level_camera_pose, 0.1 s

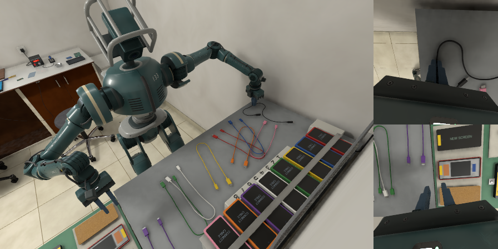R -344 640 307, 25 94 -23, -69 0 -72, 28. L 358 747 989, 10 99 5, 44 0 -90, 2. Base. Camera 766, -7 66 74, 99 10 0
R414660327525594477431500428028 L590687497510599505544500410002 B500500500

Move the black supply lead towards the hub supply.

L590687497510599505544500410024
